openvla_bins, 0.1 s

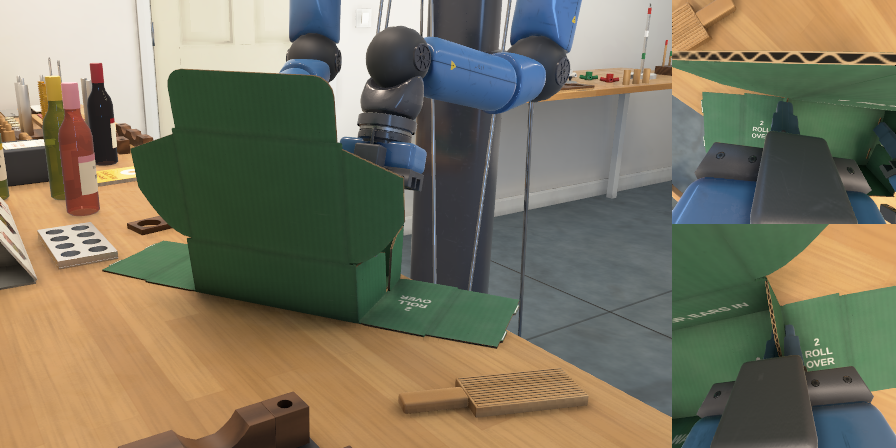R -168 60 963, -20 97 -11, -90 -14 41, 6. L 37 25 817, -16 99 0, -89 -15 43, 0. Base. Camera 371, 0 -95 -30

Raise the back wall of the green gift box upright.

128 128 128 128 128 128 0 129 131 128 128 123 126 0 128 128 128
